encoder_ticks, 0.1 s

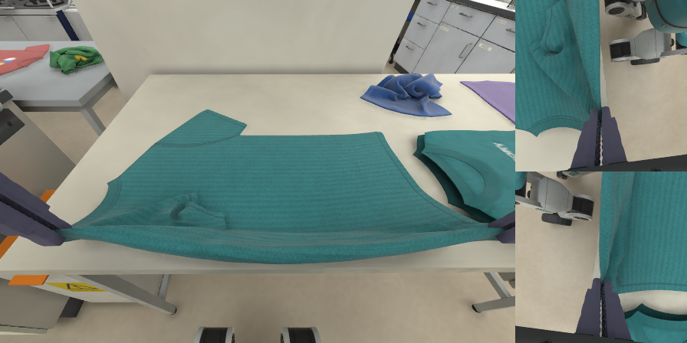R joints 147 84 -113 134 -62 110 -37, 265 -333 929, 1 0 -100, 100 2 1, 4. L joints 147 70 -112 137 -54 99 -23, 258 262 936, 1 0 -100, -100 -2 -1, 4. Torso joints 213. Base. Head 0 49. Camera 148 0 1179, 66 0 -75, 0 -100 0
3724,3006,765,3573,1345,3296,1626,4,3724,2843,777,3609,1434,3169,1792,4,213,0,0,2048,2048,2602

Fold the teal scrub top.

3731,3007,775,3575,1362,3310,1631,1,3735,2848,787,3610,1455,3183,1796,1,213,0,0,2048,2049,2602
